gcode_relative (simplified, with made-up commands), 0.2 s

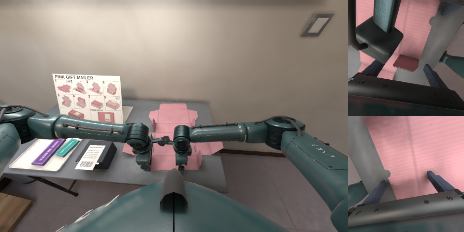R 369 -30 13, 2 0 -100, 100 2 2, 109. L 361 110 66, 16 -1 -99, -99 -1 -16, 100. Base. Head 0 44. Camera 108 0 566, 72 0 -69, 0 -100 0

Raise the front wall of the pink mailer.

T1 G91 G1 X0.0 Y0.0 Z0.0 A0.0 B0.0 C0.0 S110.0
